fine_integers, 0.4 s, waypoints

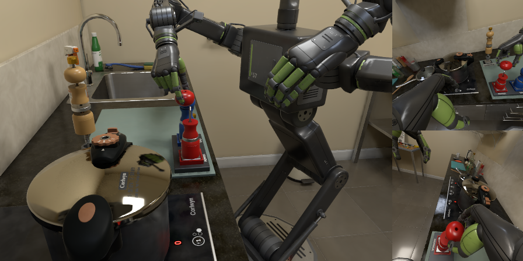R 440 102 221, -28 21 -94, 62 78 -2, 28, tips 15 17 124, 15 76 125, 7 45 63, -10 43 56, -22 42 51. L 335 371 298, 0 -38 -92, -100 0 0, 70, tips 15 -4 124, 21 -89 125, 4 -89 125, -13 -90 122, -27 -92 108. Base. Camera 747 791 487, -40 -80 -44, -89 45 0
43952,10186,22099,-9296,-26364,-1442,2820,1541,1713,12433,1516,7551,12541,656,4514,6268,-1004,4314,5579,-2191,4158,5060,33524,37054,29814,20094,-20096,4013,7049,1525,-371,12437,2081,-8930,12517,397,-8909,12504,-1280,-8977,12181,-2742,-9195,10819,0,0,0

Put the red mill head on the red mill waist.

42925,10991,22003,-9298,-26356,-1447,1286,1742,4642,11645,1851,4635,11634,659,4432,6323,-1017,4338,5566,-2117,4074,5131,33528,37048,29832,20101,-20107,4013,7082,1535,-324,12441,2086,-8924,12516,397,-8891,12502,-1284,-8969,12184,-2743,-9215,10862,14,19,5
